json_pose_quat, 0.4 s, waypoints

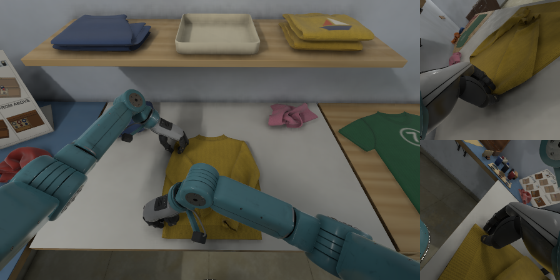R 313 123 15, 0 0 -100, 3 100 0, 11, tips 15 32 124, 21 57 126, 4 58 125. L 562 123 17, 0 0 -100, 0 100 0, 13, tips 15 -33 124, 21 -61 125, 4 -60 125. Base. Head 0 50. Camera 143 0 564, 65 0 -76, 0 -100 0
{"right": {"position": [0.313, 0.123, 0.015], "rotation": [0.000, -0.017, -1.000, 0.002], "gripper": 0.011, "thumb": [0.015, 0.032, 0.124], "index": [0.021, 0.057, 0.126], "middle": [0.004, 0.058, 0.125]}, "left": {"position": [0.562, 0.123, 0.017], "rotation": [0.001, 0.001, 1.000, -0.002], "gripper": 0.013, "thumb": [0.015, -0.033, 0.124], "index": [0.021, -0.061, 0.125], "middle": [0.004, -0.060, 0.125]}, "base": [0.000, 0.000, 0.000], "head": [-0.001, 0.867]}

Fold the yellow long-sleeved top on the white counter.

{"right": {"position": [0.312, 0.118, 0.010], "rotation": [0.001, -0.016, -1.000, 0.001], "gripper": 0.004, "thumb": [0.015, 0.030, 0.124], "index": [0.021, 0.047, 0.125], "middle": [0.004, 0.050, 0.125]}, "left": {"position": [0.562, 0.121, 0.014], "rotation": [0.001, 0.001, 1.000, 0.001], "gripper": 0.002, "thumb": [0.016, -0.039, 0.124], "index": [0.021, -0.057, 0.126], "middle": [0.004, -0.054, 0.126]}, "head": [-0.001, 0.864]}
